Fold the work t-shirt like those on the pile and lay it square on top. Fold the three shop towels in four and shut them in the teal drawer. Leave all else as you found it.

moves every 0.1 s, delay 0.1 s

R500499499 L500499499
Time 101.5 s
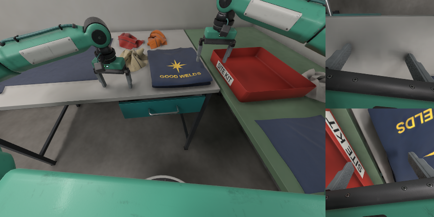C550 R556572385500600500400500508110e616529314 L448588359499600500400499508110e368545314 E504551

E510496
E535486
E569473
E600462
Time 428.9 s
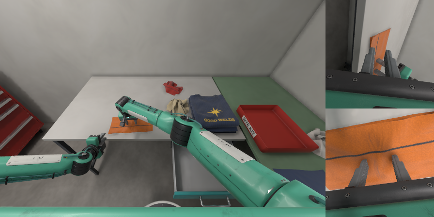C544 R447665382499599515400500492048e522595319 L413651349494546589497411546020e346574270 E500545

R501501498500500500493
hold
hold
R501502499
R501502499500500500492
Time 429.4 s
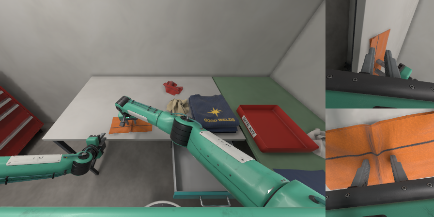C544 R447665382499599515400500492041e522595319 L413651349494546589497411546020e346574270 E500545

hold
R502501498
hold
R502502499500500500493
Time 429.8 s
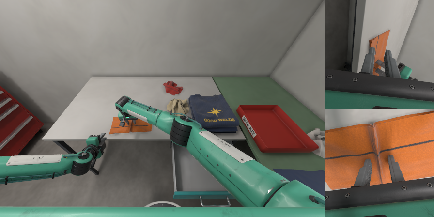C544 R447665382499599515400500492033e522595319 L413651349494546589497411546020e346574270 E500545

hold
hold
hold
R502501499500500500493
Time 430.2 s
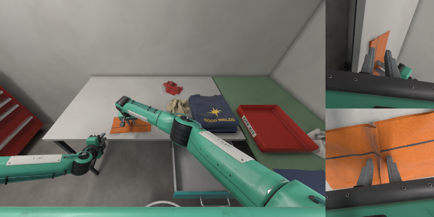C544 R447665382499599515400500492027e522595319 L413651349494546589497411546020e346574270 E500545

hold
hold
R501502498
R501502498500500500492
hold
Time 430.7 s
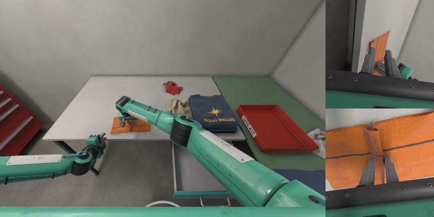C544 R447665382499599515400500492013e522595319 L413651349494546589497411546020e346574270 E500545

hold
R502501499
R502501499500500500494
R501502499500500500494
hold
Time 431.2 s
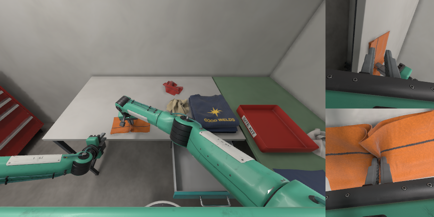C544 R447665382499599515400501492005e522595319 L413651349494546589497411546020e346574270 E500545

hold
R502501498
hold
hold
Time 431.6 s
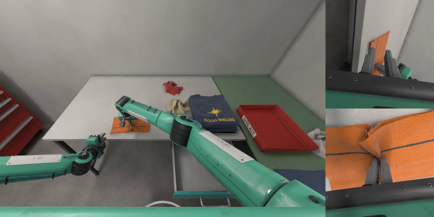C544 R447665382499599515400501491005e522595319 L413651349494546589497411546020e346574270 E500545

R501502499
hold
hold
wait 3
R502501498
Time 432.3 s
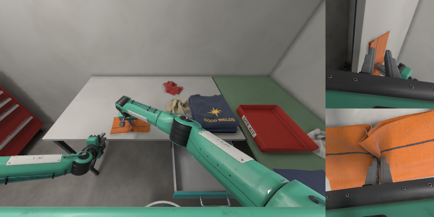C544 R447665382499599515400501492005e521595319 L413651349494546589497411546020e346574270 E500545

hold
hold
R502502499
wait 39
R502501499
hold
R501500499
R502499498
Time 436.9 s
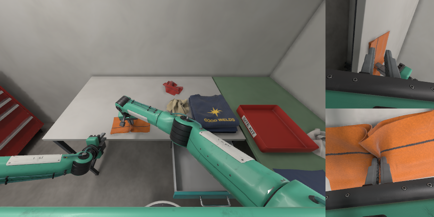C544 R447665382499599515400500491005e522595319 L413651349494546589497411546020e346574270 E500545

hold
R501499499
hold
hold
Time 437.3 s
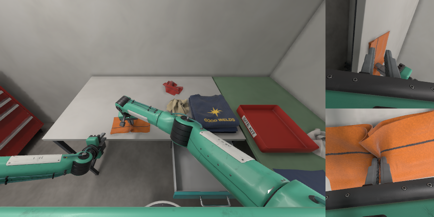C544 R447665382499599515400501492005e522595319 L413651349494546589497411546020e346574270 E500545

hold
R501491498
R502482498501500501500
R502473499
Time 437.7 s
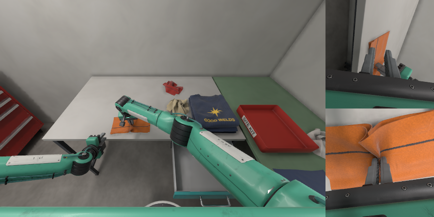C544 R447664382499599515400501491005e522595319 L413651349494546589497411546020e346574270 E500545

R503468498
R503461496
R506456495
R509453493499500500500e514483512
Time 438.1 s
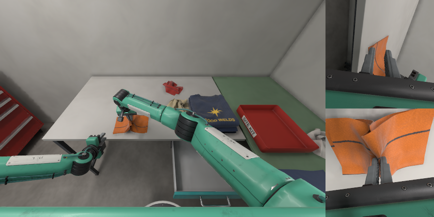C544 R448651381499599516400500492005e528592323 L413651349495546589497411546020e346574270 E500545

R513456491498501500500
R516458488498501500500
R520460484498501500500
R526469480497501500500
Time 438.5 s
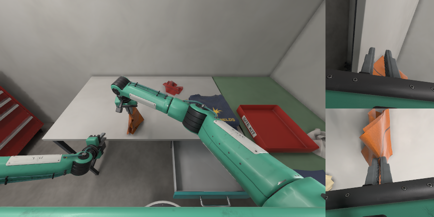C544 R452632378498599514400499493005e536587328 L413651349495546589497411546020e346574270 E500545

R531478476497501500500
R535489473497501499500
R535497473497501499500e536506503
R523501482e525499503
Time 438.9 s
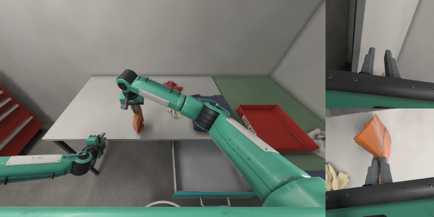C544 R464621368499599511400499494005e550589330 L413651349495546589497411546020e346574270 E500545

R509501493
hold
hold
hold
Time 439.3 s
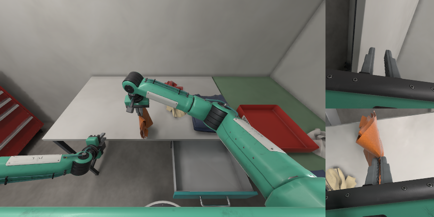C544 R470622364499600509400500495005e556589331 L413651349495546589497411546020e346574270 E500545

hold
R502499499
R502499499
hold
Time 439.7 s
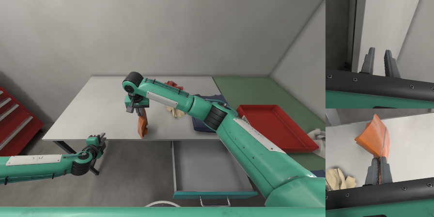C544 R470622364499600509400500495005e556589331 L413651349494546589497411546020e346574270 E500545

hold
hold
hold
hold
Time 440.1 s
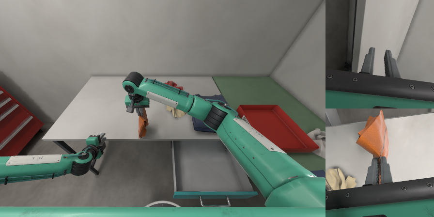C544 R470622364499600509400500495005e557589331 L413651349494546589497411546020e346574270 E500545

hold
hold
hold
hold
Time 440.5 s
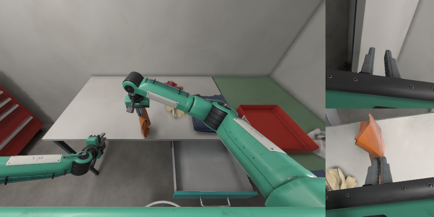C544 R470622364499600509400500495005e557589331 L413651349494546589497411546020e346574270 E500545

hold
hold
hold
hold
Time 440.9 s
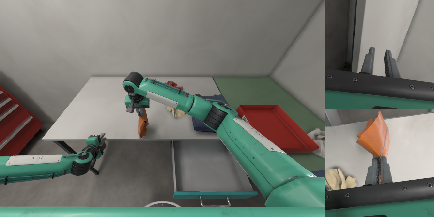C544 R470622364499600509400500495005e557589331 L413651349494546589497411546020e346574270 E500545

hold
hold
hold
hold
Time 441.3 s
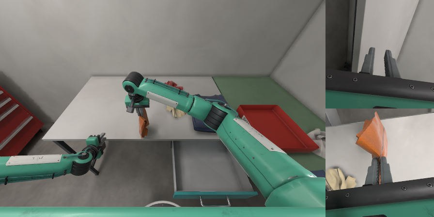C544 R470622364499600509400500495005e557589331 L413651349494546589497411546020e346574270 E500545

hold
hold
hold
hold
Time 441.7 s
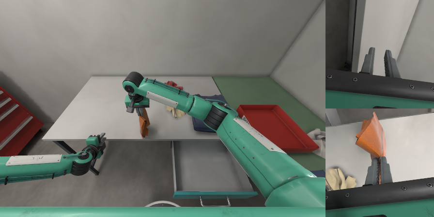C544 R470622364499600509400500495005e557589331 L413651349494546589497411546020e346574270 E500545

hold
hold
hold
hold
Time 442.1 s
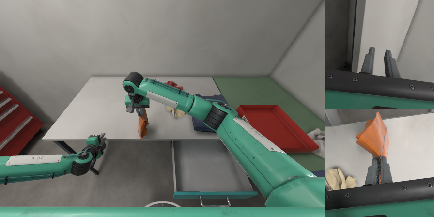C544 R470622364499600509400500495005e557589331 L413651349494546589497411546020e346574270 E500545

hold
hold
hold
hold
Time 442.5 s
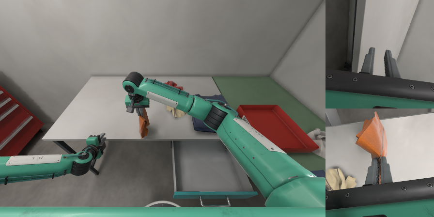C544 R470622364499600509400500495005e557589331 L413651349494546589497411546020e346574270 E500545

hold
hold
hold
hold
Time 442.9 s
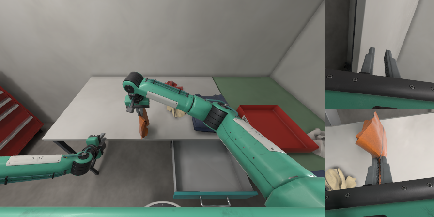C544 R470622364499600509400500495005e557589331 L413651349494546589497411546020e346574270 E500545

hold
hold
hold
R509499492e510496502
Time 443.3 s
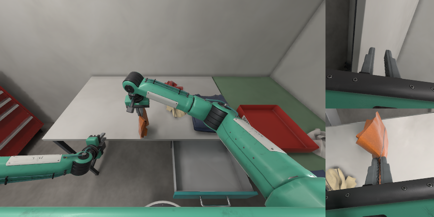C544 R470622364499600509400500495005e557589331 L413651349494546589497411546020e346574270 E500545

R519499484e523494503
R529500477499501500500e534492503
R535501472498501500500e540492501
R538501469498501500500e543491499
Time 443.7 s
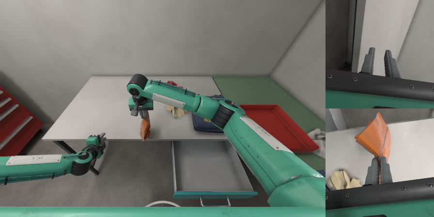C544 R477622358499600509400500495005e566586332 L413651349495546589497411546020e346574270 E500545

R538502469498501500500e542490497
R538504469497501500500e540497494
R538504469e538505490
R538506469498501500500e538509487
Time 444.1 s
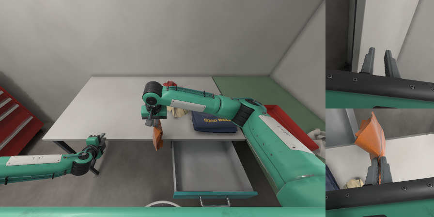C544 R493624346499600506400499497005e584583331 L413651349495546589497411546020e345574270 E500545

R539507470498501499500e538509485
R538512472497501499500e536508484
R536517473e536511481
R534523474498501500500e534512479
